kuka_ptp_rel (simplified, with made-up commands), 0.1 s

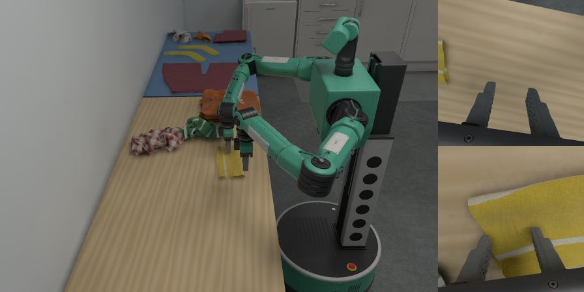R joints 84 31 -101 105 81 -77 71, 532 -94 806, 0 1 -100, -9 100 1, 50. L joints 103 64 -95 125 -82 91 -118, 460 284 985, 1 -1 -100, -1 100 -1, 38. Torso joints 576. Base. Camera 506 1486 1896, 4 -82 -57, -100 -3 -3

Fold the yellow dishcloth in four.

R: PTP_REL {A1 -0.02, A2 -0.30, A3 0.08, A4 -0.07, A5 0.00, A6 -0.08, A7 0.22}
R: GRIP(54.2)
